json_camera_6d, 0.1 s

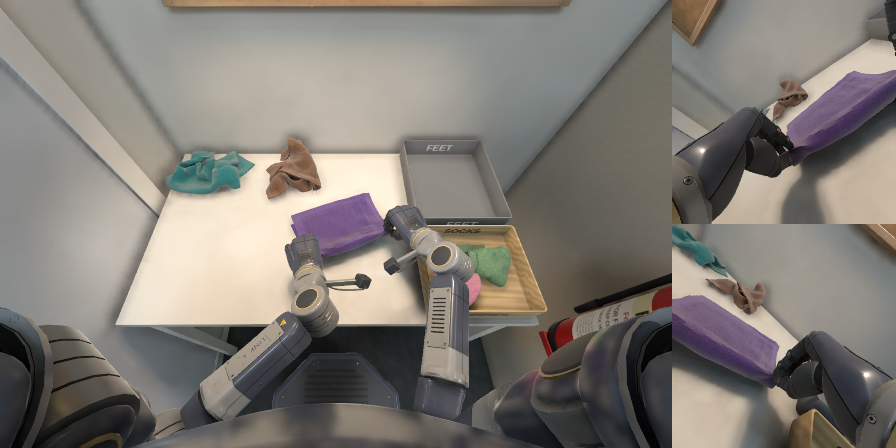R 144 10 737, -13 18 97, -31 -94 13, 0, tips 15 39 124, 22 46 124, 4 50 126, -13 47 122, -28 49 109. L -64 75 699, -9 17 98, 22 96 -15, 2, tips 15 -33 125, 21 -51 126, 3 -49 126, -13 -47 122, -28 -49 109. Base. Head 0 58. Camera 1509, 0 -53 -85
{"right": {"position": [0.144, 0.010, 0.737], "rotation": [-0.943, 0.282, -0.178, -0.307, -0.942, 0.134], "gripper": 0.000, "thumb": [0.015, 0.039, 0.124], "index": [0.022, 0.046, 0.124], "middle": [0.004, 0.050, 0.126], "ring": [-0.013, 0.047, 0.122], "little": [-0.028, 0.049, 0.109]}, "left": {"position": [-0.064, 0.075, 0.699], "rotation": [0.972, -0.202, 0.121, 0.219, 0.965, -0.147], "gripper": 0.002, "thumb": [0.015, -0.033, 0.125], "index": [0.021, -0.051, 0.126], "middle": [0.003, -0.049, 0.126], "ring": [-0.013, -0.047, 0.122], "little": [-0.028, -0.049, 0.109]}, "base": [0.000, 0.000, 0.000], "head": [-0.001, 1.012]}

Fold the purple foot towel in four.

{"right": {"position": [0.147, 0.022, 0.741], "rotation": [-0.943, 0.282, -0.179, -0.308, -0.941, 0.139], "gripper": 0.000, "thumb": [0.016, 0.053, 0.118], "index": [0.020, 0.039, 0.121], "middle": [0.004, 0.044, 0.123], "ring": [-0.013, 0.047, 0.122], "little": [-0.028, 0.049, 0.109]}, "left": {"position": [-0.061, 0.087, 0.701], "rotation": [0.972, -0.200, 0.124, 0.219, 0.963, -0.157], "gripper": 0.000, "thumb": [0.017, -0.052, 0.118], "index": [0.020, -0.039, 0.121], "middle": [0.004, -0.043, 0.123], "ring": [-0.013, -0.047, 0.122], "little": [-0.028, -0.049, 0.109]}, "base": [0.000, 0.000, 0.000], "head": [-0.001, 1.012]}
